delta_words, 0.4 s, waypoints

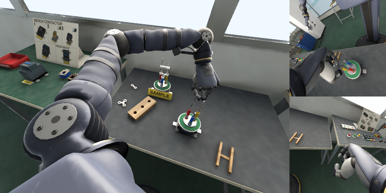R 495 366 -183, -17 97 19, 76 0 65, 11, tips 17 28 106, 18 66 108, 6 43 74, -10 40 66, -21 39 59. L 218 378 352, 1 100 -1, -22 1 98, 0, tips 19 -38 106, 19 -54 108, 7 -45 63, -10 -42 56, -22 -42 51. Base. Head 50 47. Camera 607, 0 73 68, 100 0 0

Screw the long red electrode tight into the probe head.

R right 0 close 1t500500500i500500500m500500500r500500499l500500500 L left 1 down 1 near 2 tipaway 1 cw 50t500486491i504516489m500500500r500499500l500500500 B500500500
